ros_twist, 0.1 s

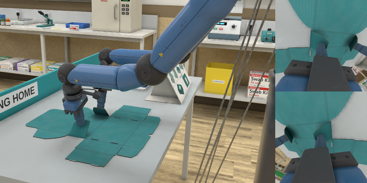R 592 -137 55, 1 32 -95, -4 -95 -32, 0. L 598 45 56, -1 -33 -95, -3 -94 33, 0. Base. Camera 84 1049 546, 26 -91 -31, -96 -28 2

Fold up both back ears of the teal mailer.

right_twist: {linear: {x: 0.008, y: 0.059, z: -0.089}, angular: {x: -0.41, y: 0.01, z: 0.00}}
right_gripper: {position: 0.000}
left_twist: {linear: {x: -0.001, y: -0.058, z: -0.095}, angular: {x: 0.42, y: 0.03, z: 0.01}}
left_gripper: {position: 0.001}
cmd_vel: {linear: {x: 0.000, y: 0.000}, angular: {z: 0.00}}
